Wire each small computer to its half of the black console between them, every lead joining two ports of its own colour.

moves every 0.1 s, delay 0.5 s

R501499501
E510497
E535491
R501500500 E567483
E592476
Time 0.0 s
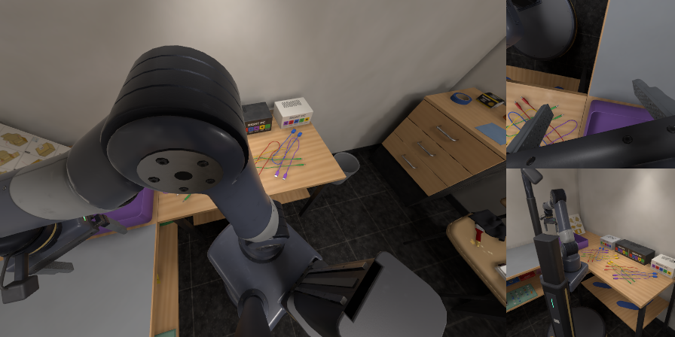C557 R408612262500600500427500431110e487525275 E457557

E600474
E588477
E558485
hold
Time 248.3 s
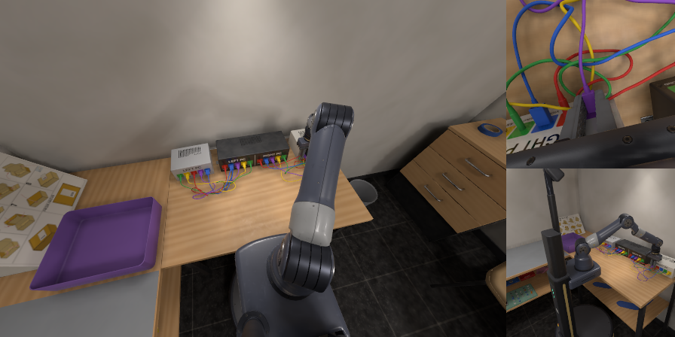C553 R572682409500600498403500478015e554574344 E488553

R501489496
R502478492500499500540
R505471480501499500540
R507468468501500500540
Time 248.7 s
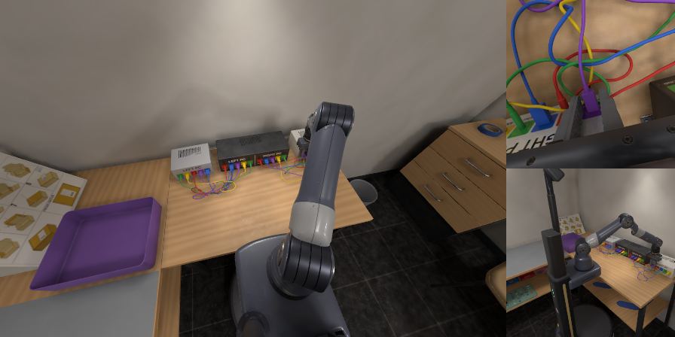C553 R572682409500600500402500478025e554573343 E488553

R508466461500500500537
R508467460500500500500
R509468460
R508469461
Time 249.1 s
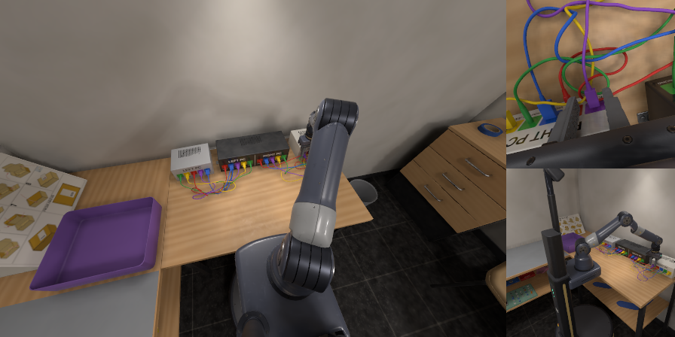C553 R573676406500600500403500477038e554569341 E488553

R507474467500500500500
R505480475
R504486483500500500500
R502491489
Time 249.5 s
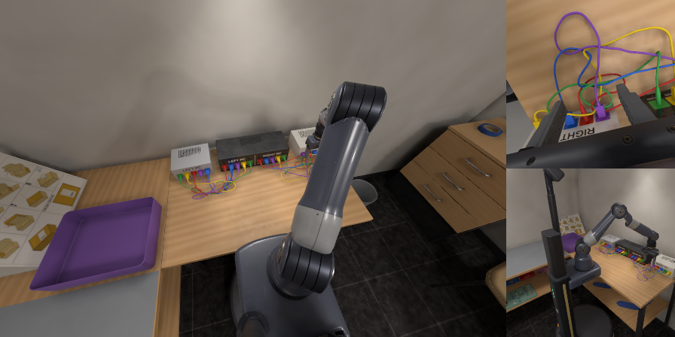C553 R577661390500600501403501477074e554553328 E488553

R501495494
hold
hold
hold
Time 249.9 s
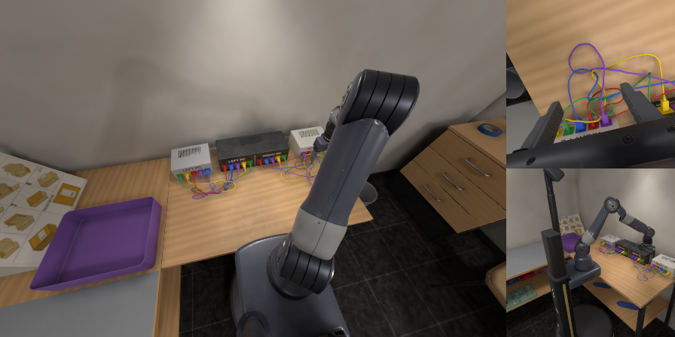C553 R579651377500600502403501477080e553542315 E488553

hold
hold
hold
hold
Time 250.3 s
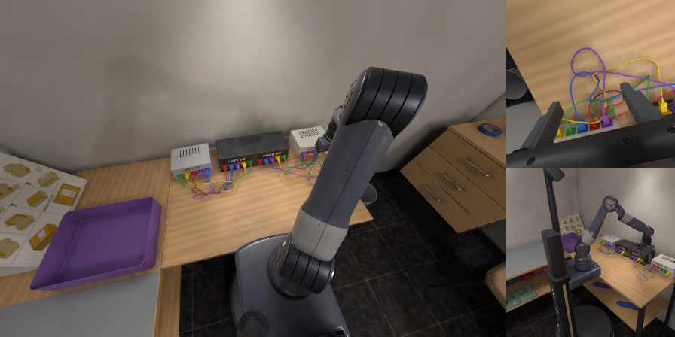C553 R580649375500600502403501477080e553540312 E488553

hold
hold
hold
hold
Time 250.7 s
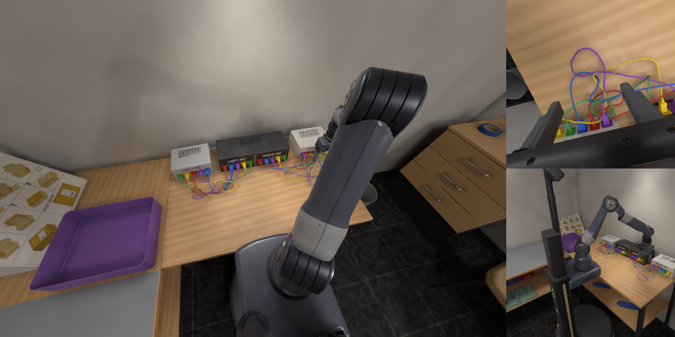C553 R580649375500600502403501477080e553540312 E488553

hold
hold
hold
hold
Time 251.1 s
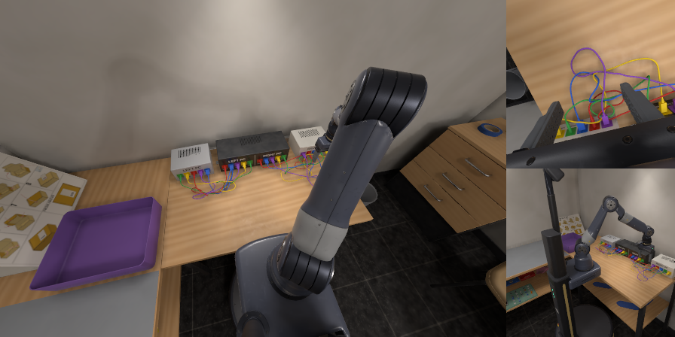C553 R580649375500600502403501477080e553540312 E488553

done
